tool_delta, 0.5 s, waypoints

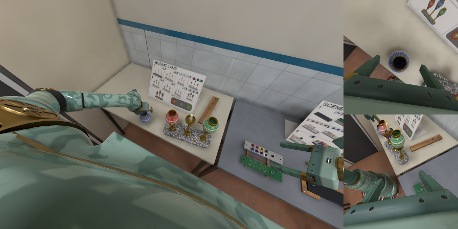R 393 427 109, -49 73 47, 69 0 72, 95. L -195 628 454, 0 93 36, 100 0 -1, 108. Base. Head 28 56. Camera 756, 0 83 56, 100 0 0

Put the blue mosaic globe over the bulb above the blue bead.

R500500500 L471501575500500500500 B500500500
